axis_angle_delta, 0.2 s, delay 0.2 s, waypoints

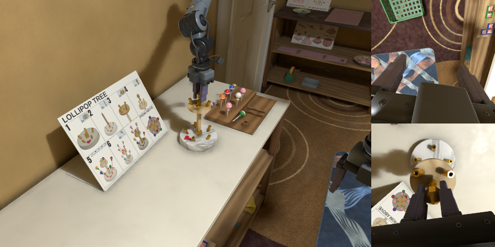R 361 -367 218, 0 0 -100, 0 100 0, 25. L 534 285 309, 0 0 -100, 0 -100 0, 94. Base. Camera 1113 354 814, -56 -60 -57, -73 68 1

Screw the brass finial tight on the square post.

right position: 0.0 0.0 0.0; rotation: 0.00 0.00 -1.00 16.2; gripper: 0.0
base: 0.0 0.0 0.1
